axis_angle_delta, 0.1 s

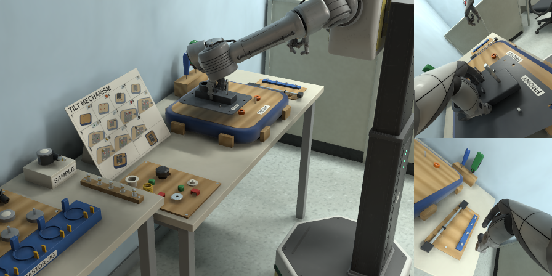R 424 -432 170, 0 0 -100, 100 1 0, 7, tips 17 34 123, 18 68 124, 7 47 80, -11 43 71. L 564 106 151, 0 1 -100, 0 100 1, 49, tips 13 -18 134, 26 -83 135, 6 -83 136, -11 -83 131. Base. Camera -458 1999 1116, 43 -77 -48, -87 -49 0

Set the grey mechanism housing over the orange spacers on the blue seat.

right position: 0.0 0.0 0.0; thumb: 0.0 0.0 -0.1; index: 0.0 -0.1 0.0; middle: 0.0 0.0 -0.1; ring: -0.1 0.0 0.0
left position: 0.4 -5.3 0.0; rotation: -0.73 -0.68 0.07 0.5; gripper: 3.4; thumb: 0.6 -5.4 -2.3; index: -0.3 3.2 -1.0; middle: -0.1 1.9 -0.5; ring: 0.0 0.8 -0.1
base: 0.0 0.0 0.0
